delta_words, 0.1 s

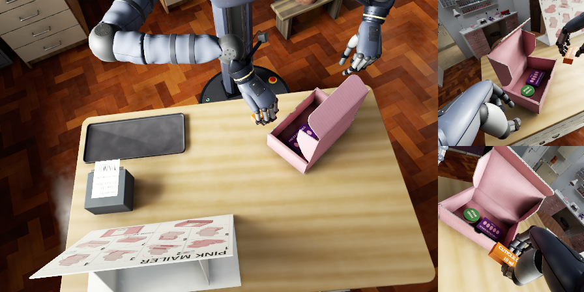R 45 819 512, 0 100 0, 69 0 -72, 22, tips 15 28 124, 20 65 125, 3 64 125, -13 63 122, -27 61 110. L 291 806 646, -38 93 -3, -7 0 100, 12, tips 15 -27 124, 15 -66 126, 6 -43 74, -10 -40 66, -21 -39 59. Camera 943, -9 89 44, 99 10 0

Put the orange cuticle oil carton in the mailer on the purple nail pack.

R right 22 down 3 tipaway 0 close 15t500519494i500489497m500495498r500497499 L right 0 open 1t500500501i500500499m500500500r500500501l500500500
